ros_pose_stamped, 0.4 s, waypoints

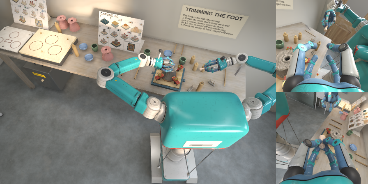R 388 -114 295, 0 90 -44, 86 -22 -45, 9, tips 0 -10 123, 11 0 122, 0 12 123, -11 0 123. L 402 123 304, 0 -97 -25, -38 -24 90, 38, tips 0 26 123, 26 0 123, 0 -25 123, -25 0 123. Base. Camera -386 348 1256, 52 0 -86, 0 -100 0
right_pose: {position: {x: 0.3884, y: -0.1144, z: 0.2955}, orientation: {x: -0.735, y: -0.424, z: -0.262, w: 0.459}}
right_gripper: {position: 0.0088}
right_thumb: {thumb_x: 0.0000, thumb_y: -0.0101, thumb_z: 0.1231}
right_index: {index_x: 0.0113, index_y: 0.0000, index_z: 0.1224}
right_middle: {middle_x: 0.0000, middle_y: 0.0120, middle_z: 0.1233}
right_ring: {ring_x: -0.0112, ring_y: 0.0000, ring_z: 0.1233}
left_pose: {position: {x: 0.4016, y: 0.1227, z: 0.3039}, orientation: {x: 0.777, y: -0.152, z: 0.118, w: 0.599}}
left_gripper: {position: 0.0376}
left_thumb: {thumb_x: 0.0000, thumb_y: 0.0256, thumb_z: 0.1230}
left_index: {index_x: 0.0257, index_y: 0.0000, index_z: 0.1233}
left_middle: {middle_x: 0.0000, middle_y: -0.0254, middle_z: 0.1234}
left_ring: {ring_x: -0.0255, ring_y: 0.0000, ring_z: 0.1231}
base: {forward: 0.0000, left: 0.0000, turn_left: 0.000}

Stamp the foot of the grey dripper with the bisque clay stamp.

right_pose: {position: {x: 0.4026, y: -0.0308, z: 0.3287}, orientation: {x: -0.598, y: -0.391, z: -0.380, w: 0.587}}
right_gripper: {position: 0.0000}
right_thumb: {thumb_x: 0.0000, thumb_y: 0.0015, thumb_z: 0.1164}
right_index: {index_x: -0.0034, index_y: 0.0000, index_z: 0.1136}
right_middle: {middle_x: -0.0010, middle_y: -0.0059, middle_z: 0.1134}
right_ring: {ring_x: 0.0066, ring_y: 0.0000, ring_z: 0.1125}
left_pose: {position: {x: 0.4101, y: 0.0577, z: 0.3250}, orientation: {x: 0.701, y: -0.131, z: 0.128, w: 0.689}}
left_thumb: {thumb_x: 0.0000, thumb_y: 0.0261, thumb_z: 0.1231}
left_ring: {ring_x: -0.0254, ring_y: 0.0000, ring_z: 0.1232}
base: {forward: 0.0001, left: 0.0000, turn_left: 0.000}
